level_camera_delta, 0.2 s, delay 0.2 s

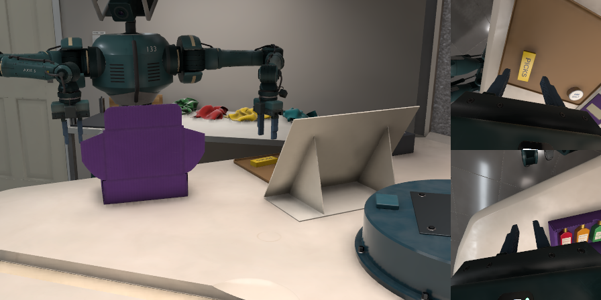R -477 399 1575, 1 100 0, 97 -1 25, 30. L 144 430 1765, -1 100 0, 55 0 -84, 63. Base. Camera 542, 0 27 96, 100 1 0

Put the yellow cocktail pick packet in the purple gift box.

R500500500 L493569494500501500500 B500500500
